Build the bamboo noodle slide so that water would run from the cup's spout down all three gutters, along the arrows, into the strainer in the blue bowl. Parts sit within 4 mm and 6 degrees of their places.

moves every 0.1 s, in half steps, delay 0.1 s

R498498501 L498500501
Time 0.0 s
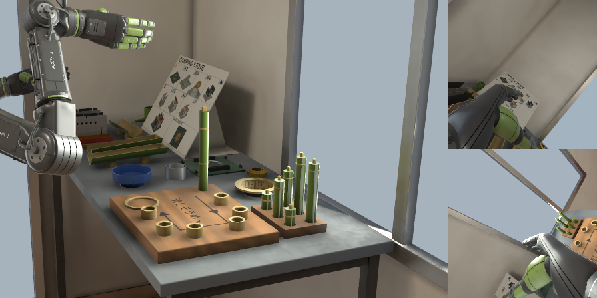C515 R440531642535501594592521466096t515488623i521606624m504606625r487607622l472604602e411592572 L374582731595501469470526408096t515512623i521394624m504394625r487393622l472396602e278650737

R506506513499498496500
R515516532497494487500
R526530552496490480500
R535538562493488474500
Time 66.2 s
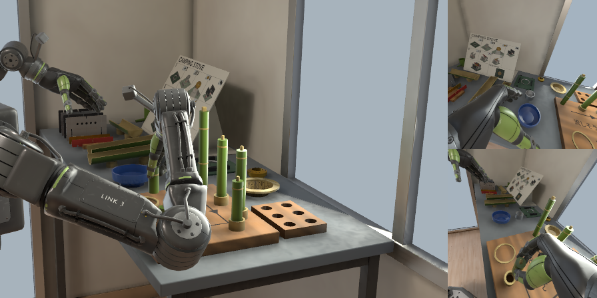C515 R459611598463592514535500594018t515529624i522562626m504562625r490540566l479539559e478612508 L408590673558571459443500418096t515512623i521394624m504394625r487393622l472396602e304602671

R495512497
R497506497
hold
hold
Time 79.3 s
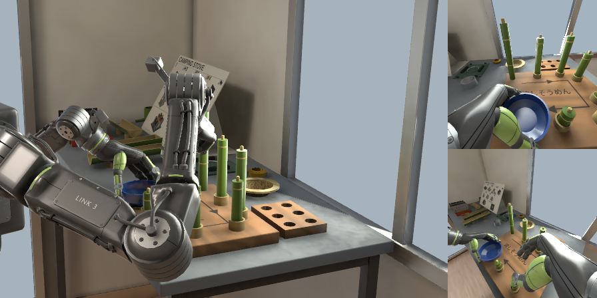C515 R472591572455581538565500576034t515522625i524571626m506571626r490540566l479539559e471601478 L449628620537583459423502436096t515512623i522389622m504395625r487400621l472401605e358628661

hold
hold
R508482482503508503500 L497500500t498490502i498511504m501506501r501503501
R520466465507516508500 Lt501500500i500499500m500500501r500500501
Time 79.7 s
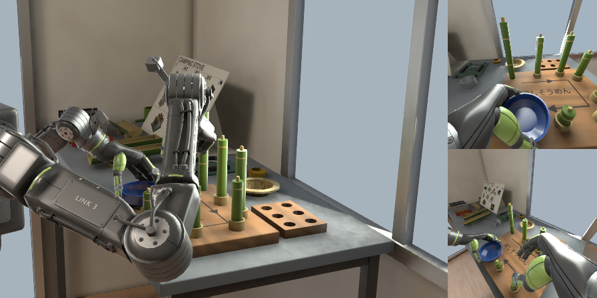C515 R472591572455581538565500576034t515522625i524571626m506571626r490540566l479539559e471601478 L449629620537583459423502436096t515512623i522389622m503395625r487400621l472401605e358629661

R520464462508516506500 Lt500502500i500498499m500498500r500498500l500498499
R514472470505510503500 L499496498t500503499i500495497m500496498r500496500l500497498
R507482483503506503500 L498480501t500507497i500489493m500491494r501489497l500488492
R502492496 L498462510t501514492i500486489m500488491r501485494l500484488
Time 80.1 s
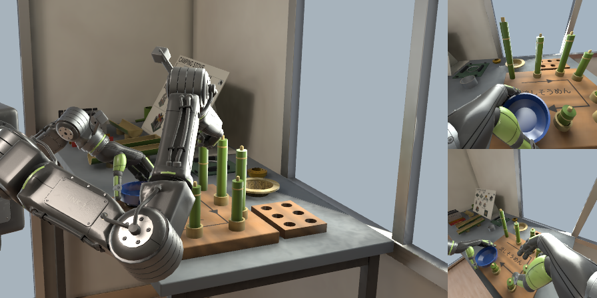C515 R476584565456577547573500569034t515522625i524571626m506571626r490540566l479539559e467598470 L449629619536583459423502436096t514515622i521387621m503392625r487398622l472400605e358629661

L498450528501500502500t501512493i500488491m501490494r501489494
L498448549504500505500t499505496i500498497r500490494l499490492
L499456572508500506500t500499499i500505502
L499466588512500511500
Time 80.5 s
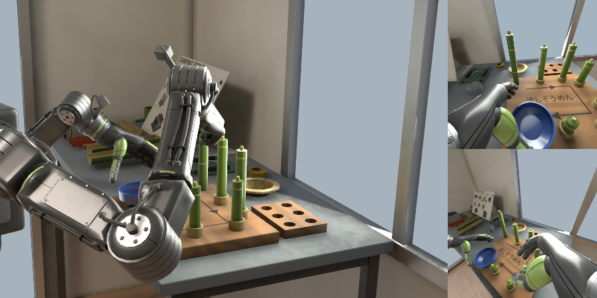C515 R477583564456576547573500568034t515522625i524571626m506571626r490540566l479539559e467597469 L449619625535584460423501436096t515528615i521375612m504380617r488383615l473387596e360623664

L499476594513500512500
L499482596515500511500
L500484598513500509500
L500486598512500511500
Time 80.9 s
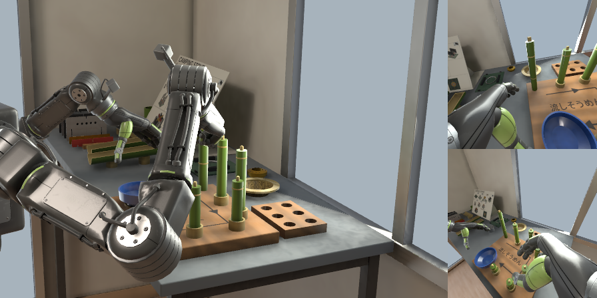C515 R477583565456576547573500568034t515522625i524571626m506571626r490540566l479539559e467597469 L449614646528591468423501436096t515525615i521381615m504380617r488380613l472385594e357614670

L500486598513500512500
L499484596515500511500
L499486594515498511500
L499486588513498509500
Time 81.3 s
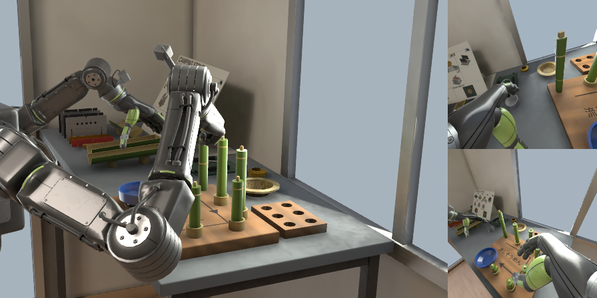C515 R477583565456576547573500568034t515522625i524571626m506571626r490540566l479539559e467597469 L449611668519595477423500437096t515525615i521381615m504380617r488380613l472385594e356606673

L499488578512500508500
L497490566509500508500
L498490552508500506500
L499492538507500505500
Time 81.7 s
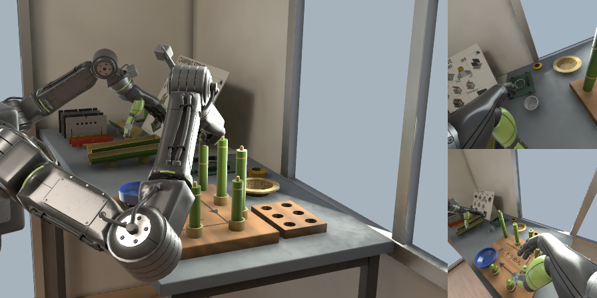C515 R477583565456576547573500568034t515522625i524571626m506571626r490540566l479539559e467597469 L448609686512598485423500436096t515525615i521381615m504380617r488380613l472385594e358600674

L499494520
hold
L497498500
hold
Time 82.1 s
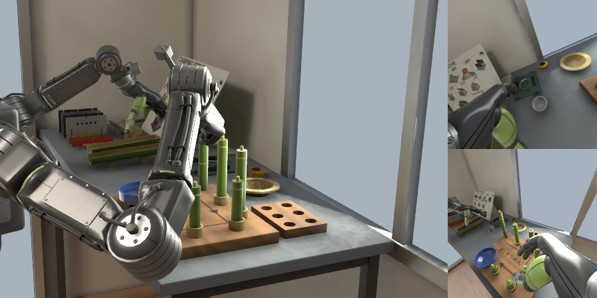C515 R477583565456576547573500568034t515522625i524571626m506571626r490540566l479539559e467597469 L449608691510599488423500436096t515525615i521381615m504380617r488380613l472385594e359598675

hold
hold
B500502497
B501507490
B502515478
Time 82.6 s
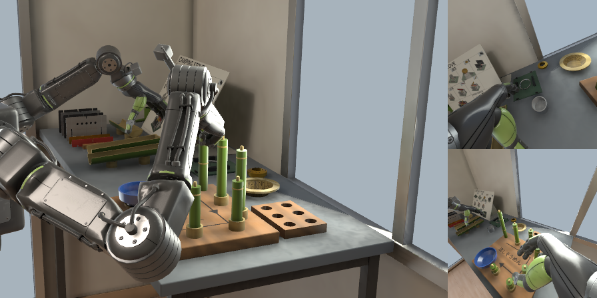C515 R477583564456576548574500568034t515522625i524571626m506571626r490540566l479539559e466597469 L449608690510599488423500437096t515525615i521381615m504380617r488380613l472385594e359598675

B503524466
B505531456
B506537448
B508543439
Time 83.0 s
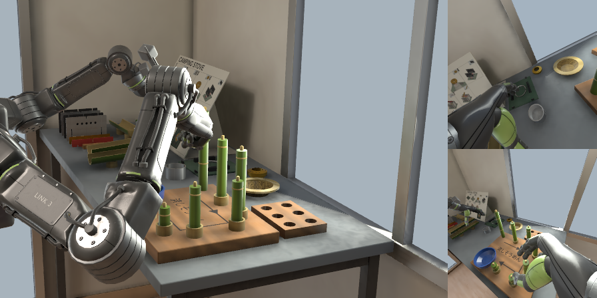C515 R471583561462576552581500559034t515522625i524571626m506571626r490540566l479539559e453597468 L458608690508599487416500446096t515525615i521381615m504380617r488380613l472385594e365599683

B509547432
B509550427
B509553424
B510554423
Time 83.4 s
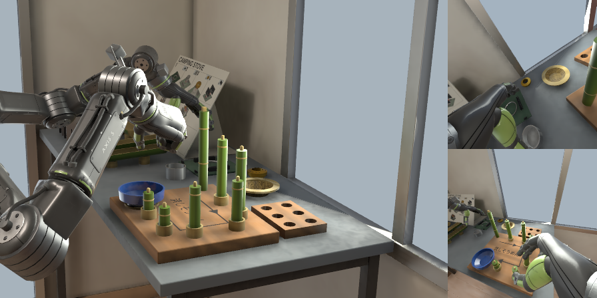C515 R461583557473576559591500541034t515522625i524571626m506571626r490540566l479539559e425597469 L475608685505599485406500465096t515525615i521381615m504380617r488380613l472385594e382598698

B511553424
B510551426
B509549430
B508545434
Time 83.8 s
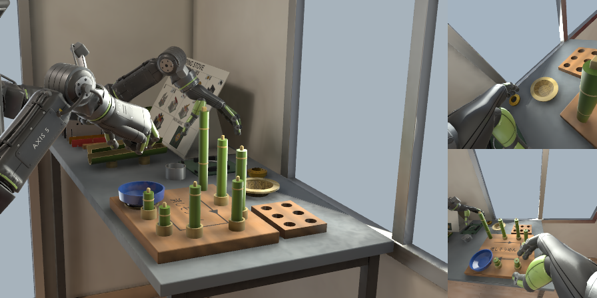C515 R449583555488576564598500518034t515522625i524571626m506571626r490540566l479539559e393597478 L492609677502599484401500487096t515525615i521381615m504380617r488380613l472385594e405598710

B507540442
B506534450
B504528460
B503521470
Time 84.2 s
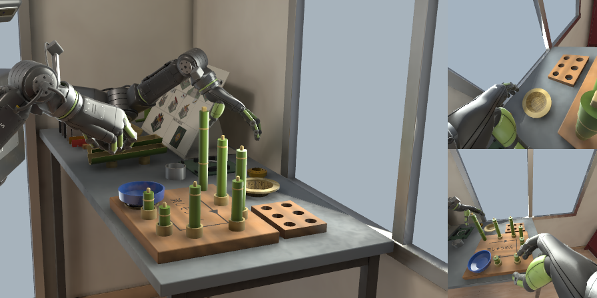C515 R440583556499576565600500501034t515522625i524571626m506571626r490540566l479539559e371597490 L504609668499599484400500504096t515525615i521381615m504380617r488380613l472385594e425598716

B502513482
hold
hold
hold
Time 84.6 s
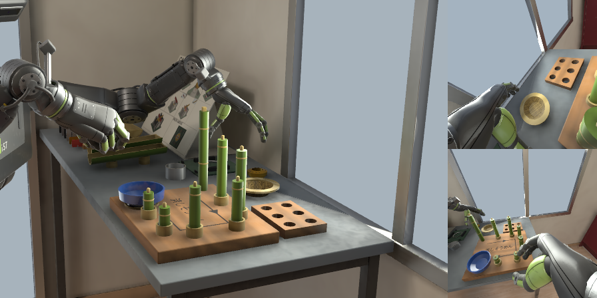C515 R438583556502576565600500497034t515522625i524571626m506571626r490540566l479539559e363597495 L507609666498599484400500509096t515525615i521381615m504380617r488380613l472385594e432598717

hold
hold
hold
L518518500t500504498i500497498m500497497r500497498l499496496
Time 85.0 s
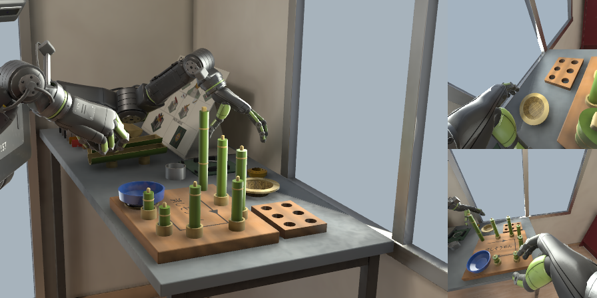C515 R438583556502576565600500497034t515522625i524571626m506571626r490540566l479539559e364597495 L506608665498599484400500509096t515525615i521381615m504380617r488380613l472385594e431598717

L539538496
L551550495
L556552494
L549546495
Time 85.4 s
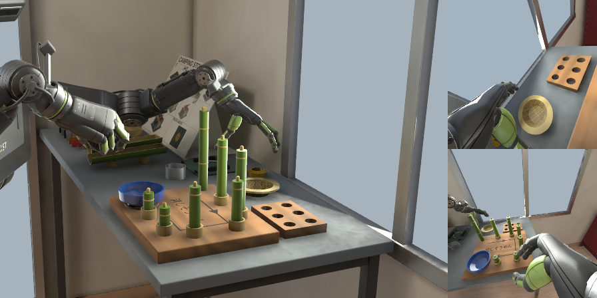C515 R438583556502576565600500497034t515522625i524571626m506571626r490540566l479539559e364597495 L515617665498599484400499509096t515529613i521378613m504377615r488377611l472383592e433600713

L538538499
L527526501
L517516498
L508508501
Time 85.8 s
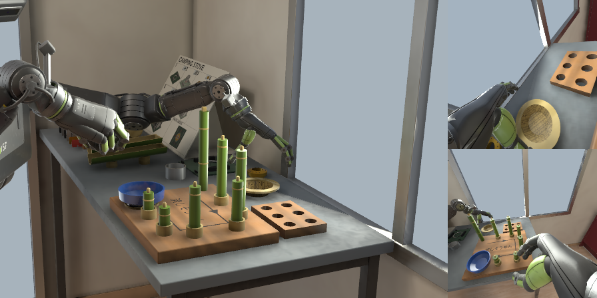C515 R438583556502576565600500497034t515522625i524571626m506571626r490540566l479539559e364597495 L524625664498599484400499509096t515529613i521378613m504377615r488377611l472382592e435601706

L503502500
hold
hold
hold
L487516498
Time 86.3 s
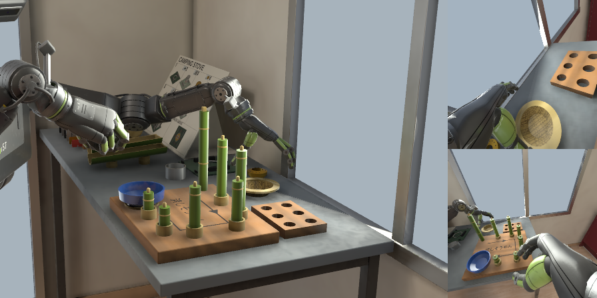C515 R438583556502576565600500497034t515522625i524571626m506571626r490540566l479539559e364597495 L524626663498599484400500509096t515529613i521378613m504377614r488377611l472382592e436601705

L479538491499500498500
L485550495
L494550500
L498542501
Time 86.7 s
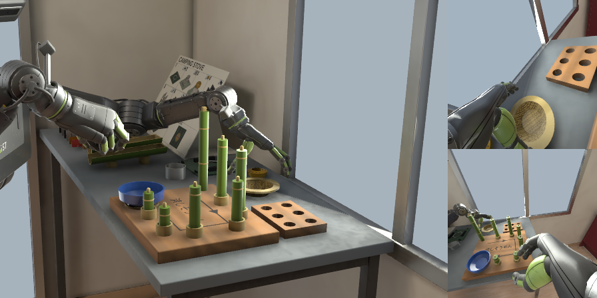C515 R438583556502576565600500497034t515522625i524571626m506571626r490540566l479539559e364597495 L522633662499599484400500509096t515529613i521378613m504377614r488377611l472382592e433606707

L500530500
L497514500
hold
hold
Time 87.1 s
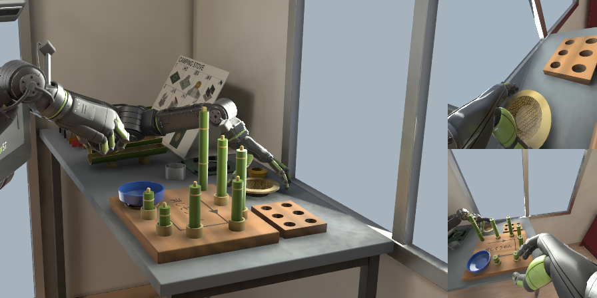C515 R438583556502576565600500497034t515522625i524571626m506571626r490540566l479539559e364597495 L522641662499599484400500509096t515529613i521378613m504377614r488377611l472382592e432610707

hold
Lt500493505i500512508m500512508r500512508l500505505
Lt500488507
Li500509506m500510507r500507504l500506505
Lm500502501r500505503l500506504
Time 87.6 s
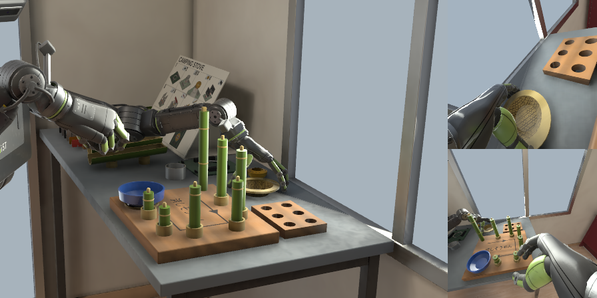C515 R438583556502576565600500497034t515522625i524571626m506571626r490540566l479539559e364597495 L522640662499599484400500509096t515524617i521386619m504385621r488385617l472387596e432610707

Lt500501499m500498499l500505503
Lt500501498i499506502m500499499r500504502
Lt500500499i499507502
Lt500496501i499508503m500505502r500503501l499499500
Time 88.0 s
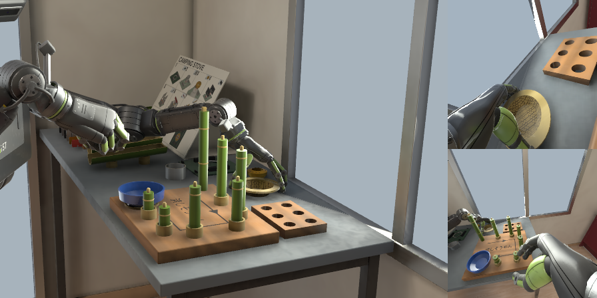C515 R438583556502576565600500497034t515522625i524571626m506571626r490540566l479539559e364597495 L522640662499599484400500509096t515522617i521387620m504387621r488390620l473396602e432610707

Lt500492503i500505502r500504501l499500500
hold
Li500506503m500502501
Lt500497501i500508503l500501501
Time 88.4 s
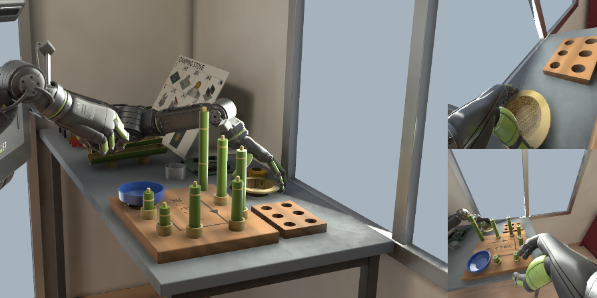C515 R438583556502576565600500497034t515522625i524571626m506571626r490540566l479539559e364597495 L522640662499599484400500509096t515519619i521388621m504391623r488394621l472397603e432610707

hold
Li500506502
Ll500499500
Li499505502
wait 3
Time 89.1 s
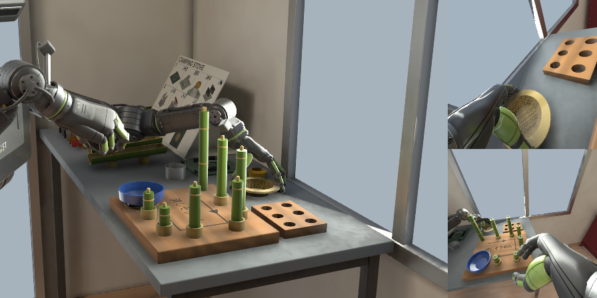C515 R438583556502576565600500497034t515522625i524571626m506571626r490540566l479539559e364597495 L522640662499599484400500509096t515519619i521387621m504392624r488395621l472398604e432610707

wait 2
Le502488506
Le505476515
L500500503e504470517
Le504466517
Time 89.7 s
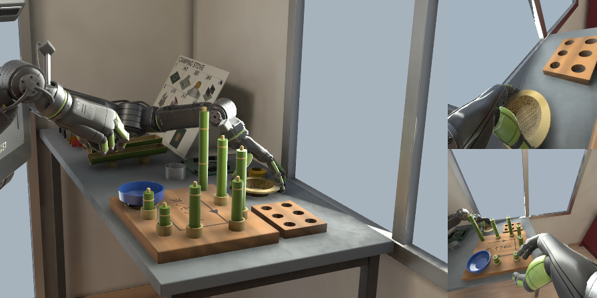C515 R438583556502576565600500497034t515522625i524571626m506571626r490540566l479539559e364597495 L522640662499599484400500509096t515519619i521387620m504392624r488395621l472398603e433607708

Le505466515
Le502466514
L498500504e504472510
Le501486504
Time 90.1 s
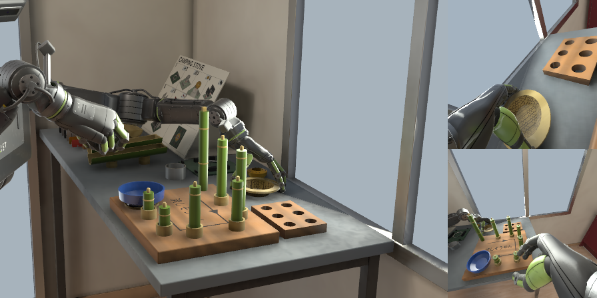C515 R438583556502576565600500497034t515522625i524571626m506571626r490540566l479539559e364597495 L522640662499599484400501509096t516519619i521387620m504392624r488395621l472398603e433600712

hold
hold
hold
L498496501
L498480501
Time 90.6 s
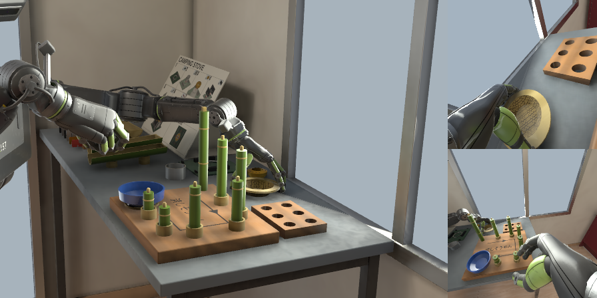C515 R438583556502576565600500497034t515522625i524571626m506571626r490540566l479539559e364597495 L522640662499599484400501509096t516519619i521387620m504392624r488395621l472398603e433598713

L498460501
L498434501
L498416501500502500500
L498402501500504500500
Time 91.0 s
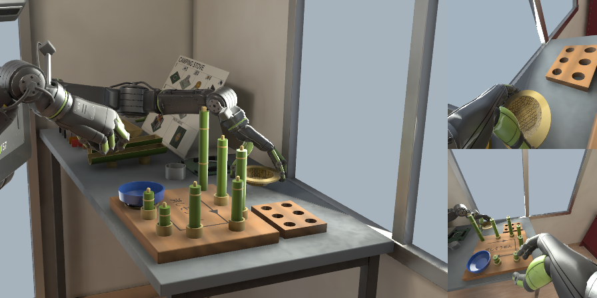C515 R438583556502576565600500497034t515522625i524571626m506571626r490540566l479539559e364597495 L522630662499599484400500509096t516519619i521387621m504392624r488395621l472398603e434595713

L498394501500504500500
L496390501502504499500e508444491
L493390498e507438486
L483394493500504500500
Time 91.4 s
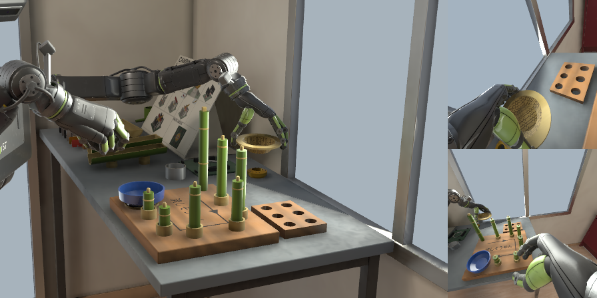C515 R438583556502576565600500497034t515522625i524571626m506571626r490540566l479539559e364597495 L522607662499599485401501512096t516519619i521387621m504392624r488395621l472398603e436584711

L473396487
L459404480500504500500
L448410474500506500500
L440416467500506500500
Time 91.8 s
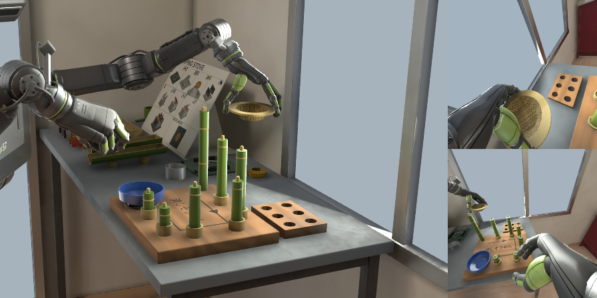C515 R438583556502576565600500497034t515522625i524571626m506571626r490540566l479539559e364597495 L515586658498599485401501515096t516519619i521387621m504392624r488395621l472398603e436573709

L435422464500506500500
L433424465e492458497
L432424464500504500500e489458496
L428430462500506500500e492460491
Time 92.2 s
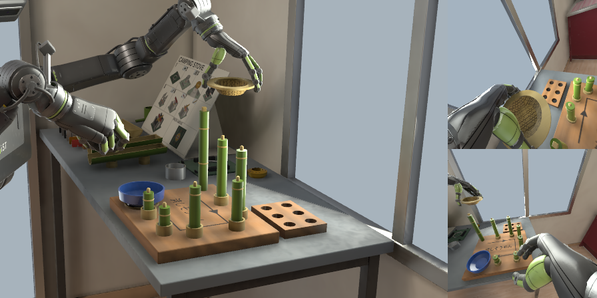C515 R438583556502576565600500497034t515522625i524571626m506571626r490540566l479539559e364597495 L501569650498599485402501519096t516519619i521387621m504392624r488395621l472398603e434564709

L425446459500506500500
L420482456500506500500
L420520456498508501500
L432554464498506501500
